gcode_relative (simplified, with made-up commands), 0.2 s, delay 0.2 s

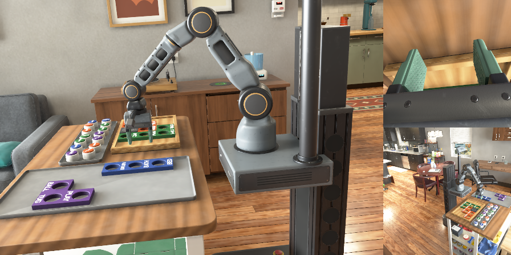R 471 -107 870, 0 0 -100, 100 -1 0, 66. Base. Camera 367 1187 1291, -7 -95 -29, -99 9 -7

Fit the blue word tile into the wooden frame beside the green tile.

G91 G1 X-8.2 Y42.2 Z-6.1
